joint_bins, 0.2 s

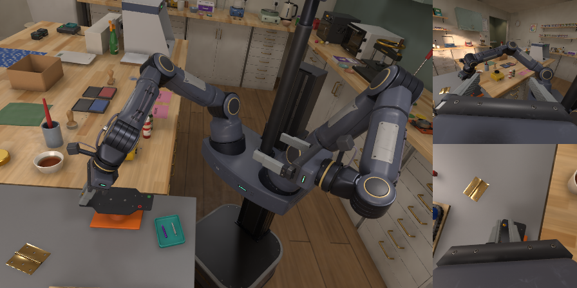R joints 1 57 36 65 -78 67 71, 685 -120 87, 46 -20 -87, -40 -92 0, 15. L joints 61 4 34 101 58 103 64, 358 216 341, 7 -100 -7, -100 -6 -3, 110. Torso joints 497. Camera 848 453 702, -62 -52 -59, -71 69 14

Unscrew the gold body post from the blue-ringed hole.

105 147 114 88 133 167 179 34 128 128 128 128 128 128 128 255 128
